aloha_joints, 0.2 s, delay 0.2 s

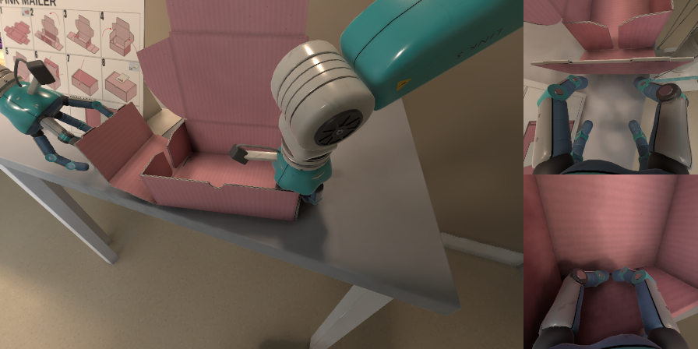R joints 84 19 -108 98 -126 64 -19, 420 -46 818, 37 -3 -93, 60 -75 27, 12, tips 0 -13 122, 12 0 122, 0 13 122, -12 0 121. L joints 37 65 -51 84 -70 57 -132, 471 320 864, 10 -60 -79, -79 -53 30, 85, tips 0 49 123, 49 0 123, 0 -49 123, -49 0 123. Torso joints 498. Base. Head 2 44. Camera 158 4 1096, 72 3 -69, 4 -100 0
[0.654, 1.127, -0.899, 1.474, -1.219, 1.000, -2.303, 0.67, 0.000, 0.049, 0.123, 0.049, 0.000, 0.123, 0.000, -0.049, 0.123, -0.049, 0.000, 0.123, 1.465, 0.335, -1.893, 1.706, -2.203, 1.111, -0.329, 0.09, 0.000, -0.013, 0.122, 0.012, 0.000, 0.122, 0.000, 0.013, 0.122, -0.012, 0.000, 0.121, 0.498, 0.000, 0.000, 0.000, 0.043, 0.760]

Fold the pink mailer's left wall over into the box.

[0.669, 1.085, -0.924, 1.536, -1.202, 0.945, -2.242, 0.67, 0.000, 0.049, 0.123, 0.049, 0.000, 0.123, 0.000, -0.050, 0.123, -0.049, 0.000, 0.123, 1.458, 0.328, -1.899, 1.699, -2.214, 1.111, -0.322, 0.00, 0.000, -0.001, 0.115, -0.006, 0.000, 0.112, 0.000, -0.006, 0.112, 0.002, 0.000, 0.112, 0.498, 0.000, 0.000, 0.000, 0.043, 0.760]
